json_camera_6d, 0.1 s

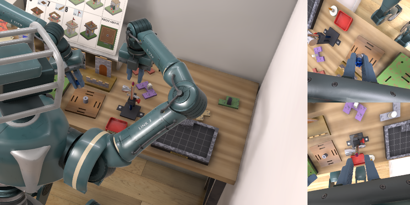R -64 -85 1441, -10 64 76, 94 31 -14, 26. L -260 -65 1473, 29 72 63, -96 22 18, 14. Base. Camera 1234, 10 -64 -76
{"right": {"position": [-0.064, -0.085, 1.441], "rotation": [0.327, -0.699, 0.637, 0.940, 0.312, -0.140], "gripper": 0.026}, "left": {"position": [-0.260, -0.065, 1.473], "rotation": [0.007, 0.659, -0.752, -0.958, 0.220, 0.183], "gripper": 0.014}, "base": [0.000, 0.000, 0.000]}

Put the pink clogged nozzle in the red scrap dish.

{"right": {"position": [-0.065, -0.083, 1.444], "rotation": [0.326, -0.699, 0.637, 0.940, 0.312, -0.139], "gripper": 0.026}, "left": {"position": [-0.260, -0.065, 1.473], "rotation": [0.010, 0.658, -0.753, -0.959, 0.221, 0.180], "gripper": 0.007}, "base": [0.000, 0.000, 0.000]}
